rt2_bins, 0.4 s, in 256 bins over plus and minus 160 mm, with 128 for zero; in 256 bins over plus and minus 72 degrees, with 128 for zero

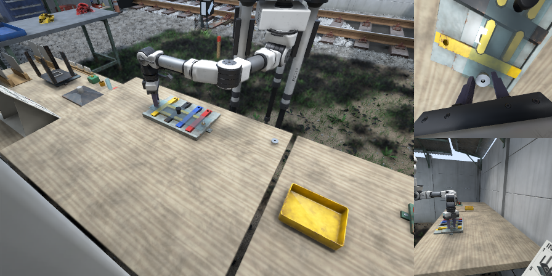R 396 -569 49, 0 0 -100, 99 16 0, 37. Base. Camera 1218 -251 615, -72 -6 -70, -8 100 0

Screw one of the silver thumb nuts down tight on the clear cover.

0 128 128 128 128 128 208 169 128 128 128
